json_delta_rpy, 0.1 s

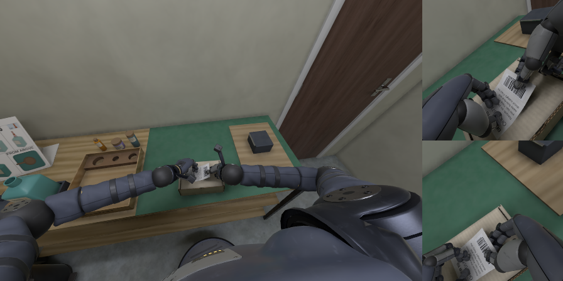R 431 -135 112, 39 62 -68, 39 -78 -49, 2, tips 16 40 123, 22 62 125, 7 50 125, -10 41 60, -22 41 54. L 457 -68 93, -6 -24 -97, -81 58 -10, 12, tips 17 -35 122, 23 -62 124, 6 -62 123, -9 -40 61, -21 -39 55. Base. Camera 120 -28 725, 61 -24 -76, -37 -93 0

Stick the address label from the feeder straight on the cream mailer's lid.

{"right": {"grip": 0.05, "thumb": {"thumb_x": -0.2, "thumb_y": -2.1, "thumb_z": 0.0}}, "left": {"grip": 0.16, "thumb": {"thumb_x": 0.0, "thumb_y": 1.3, "thumb_z": 0.5}, "little": {"little_x": -0.2, "little_y": -0.6, "little_z": -1.5}}}
